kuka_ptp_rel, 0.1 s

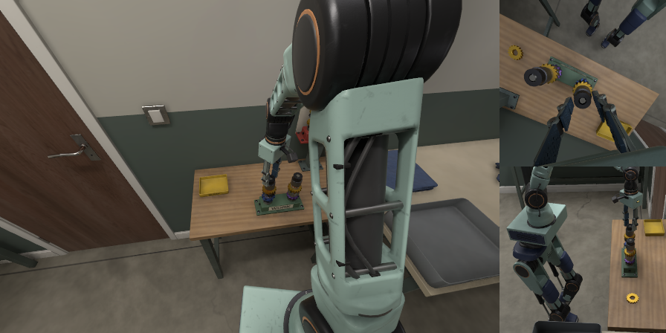R joints -27 23 -17 111 9 46 131, 467 104 211, 1 0 -100, -81 59 -1, 46. Torso joints 412. Base. Camera 0 142 749, 69 6 -72, 9 -100 0

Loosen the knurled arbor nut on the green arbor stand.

PTP_REL {A1 0.25, A2 0.00, A3 0.14, A4 0.04, A5 0.04, A6 -0.06, A7 0.24}
GRIP(5.8)
